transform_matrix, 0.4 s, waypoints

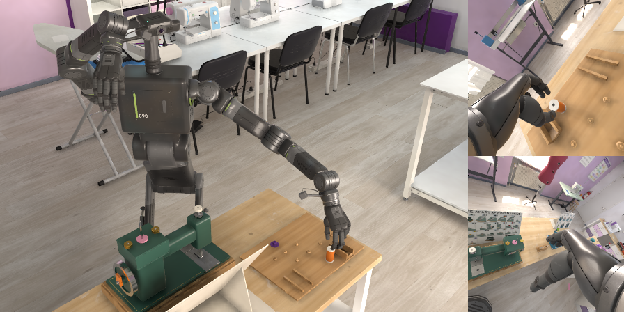R 504 9 667, 0 0 -100, 100 0 0, 96, tips 15 -12 123, 21 106 124, 4 106 125, -13 107 122, -28 104 102. L 456 703 98, 0 -1 -100, -92 -39 0, 37, tips 15 -21 124, 24 -73 125, 6 -73 125, -10 -40 66, -21 -39 59. Base. Camera 1805 440 1280, -85 -5 -52, -6 100 -1
right matrix: 0.005 1.000 -0.004 0.504 1.000 -0.005 0.004 0.009 0.004 -0.004 -1.000 0.667; gripper: 0.096; thumb: 0.015 -0.012 0.123; index: 0.021 0.106 0.124; middle: 0.004 0.106 0.125; ring: -0.013 0.107 0.122; little: -0.028 0.104 0.102
left matrix: 0.391 -0.920 -0.001 0.456 -0.920 -0.391 -0.010 0.703 0.009 0.004 -1.000 0.098; gripper: 0.037; thumb: 0.015 -0.021 0.124; index: 0.024 -0.073 0.125; middle: 0.006 -0.073 0.125; ring: -0.010 -0.040 0.066; little: -0.021 -0.039 0.059
base: 0.000 0.000 0.000

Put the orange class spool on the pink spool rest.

right matrix: 0.005 1.000 -0.003 0.504 1.000 -0.005 0.004 0.009 0.004 -0.003 -1.000 0.667
left matrix: 0.392 -0.920 -0.001 0.455 -0.920 -0.392 -0.004 0.704 0.004 0.002 -1.000 0.058; gripper: 0.038; thumb: 0.015 -0.020 0.124; ring: -0.010 -0.040 0.067
